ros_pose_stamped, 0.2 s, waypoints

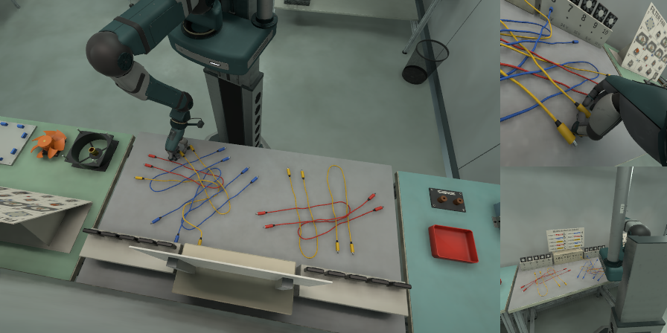R 369 20 -4, 4 16 -99, 97 -23 0, 7, tips 17 31 106, 18 63 108, 6 44 74. Base. Camera 683 533 943, -38 -22 -90, -48 88 -1
pose: {position: {x: 0.3691, y: 0.0198, z: -0.0043}, orientation: {x: -0.781, y: -0.619, z: -0.066, w: 0.052}}
gripper: {position: 0.0072}
thumb: {thumb_x: 0.0173, thumb_y: 0.0308, thumb_z: 0.1063}
index: {index_x: 0.0177, index_y: 0.0626, index_z: 0.1080}
middle: {middle_x: 0.0060, middle_y: 0.0435, middle_z: 0.0738}
base: {forward: 0.0000, left: 0.0000, turn_left: 0.000}

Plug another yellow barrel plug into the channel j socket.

pose: {position: {x: 0.3692, y: 0.0198, z: -0.0050}, orientation: {x: -0.781, y: -0.619, z: -0.066, w: 0.052}}
gripper: {position: 0.0041}
thumb: {thumb_x: 0.0177, thumb_y: 0.0321, thumb_z: 0.1063}
index: {index_x: 0.0188, index_y: 0.0574, index_z: 0.1081}
middle: {middle_x: 0.0057, middle_y: 0.0438, middle_z: 0.0742}
